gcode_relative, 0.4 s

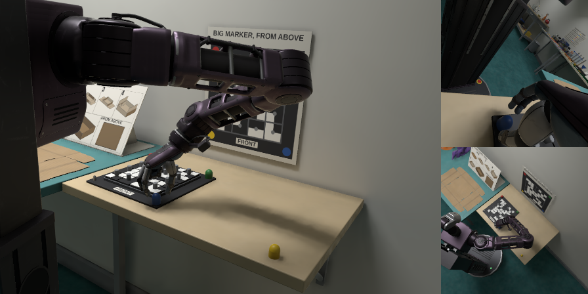R 298 -145 41, -1 2 -100, -50 87 2, 34, tips 13 16 104, 20 63 106, 5 63 105, -8 34 52, -18 34 46. Base. Camera -483 -465 404, 94 21 -28, 23 -97 6

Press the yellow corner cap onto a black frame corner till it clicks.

G91 G1 X-33.8 Y-76.8 Z21.4 A-0.1 B-0.3 C-6.4 S33.0
M100 (ring) 0.1 0.2 0.5
M100 (little) -0.9 0.9 0.7
